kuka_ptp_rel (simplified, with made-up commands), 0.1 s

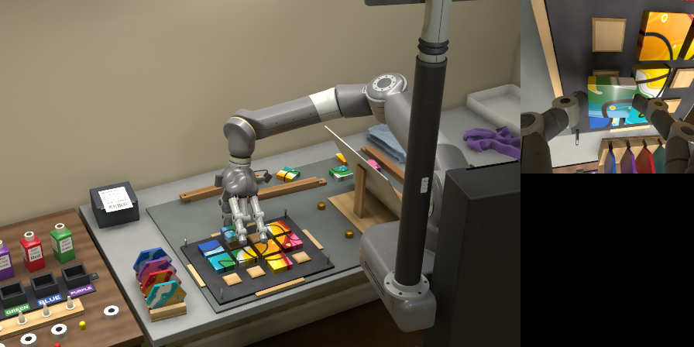R joints 7 81 67 79 -81 78 -151, 563 366 76, -21 17 -96, -96 -19 18, 51, tips 0 -34 174, 30 124 157, 0 40 180, -30 125 157. Torso joints 836. Base. Camera -1204 769 1363, 82 -22 -52, -27 -96 -1

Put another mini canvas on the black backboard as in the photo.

PTP_REL {A1 -0.16, A2 0.51, A3 -0.30, A4 -0.55, A5 0.16, A6 -0.08, A7 -0.69}
GRIP(36.7)
